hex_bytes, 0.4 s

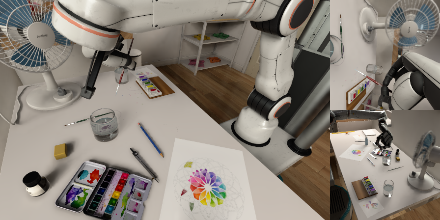R -109 224 491, 43 62 65, -84 1 54, 0, tips 24 56 155, 27 77 156, 9 64 89, -15 61 80, -31 57 75. Base. Camera 436, 4 63 77, 100 -7 0

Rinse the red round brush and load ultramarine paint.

5B3939B139A173F8C8FFF800800800800800800800800800800800800800800800800800800
